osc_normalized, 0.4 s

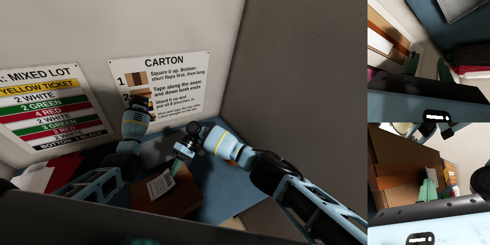R 332 95 150, -78 37 -50, -33 44 84, 0. L 596 400 148, 12 49 -87, -97 25 0, 46. Base. Head 9 41. Camera 96 13 649, 74 11 -66, 15 -99 0

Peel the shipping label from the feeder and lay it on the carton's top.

[0.031, -0.041, -0.085, -0.011, -0.004, -0.001, 0.75, 0.000, 0.000, 0.000, 0.000, 0.000, 0.000, 0.17, 0.000, 0.000, 0.000, 0.000, 0.000]
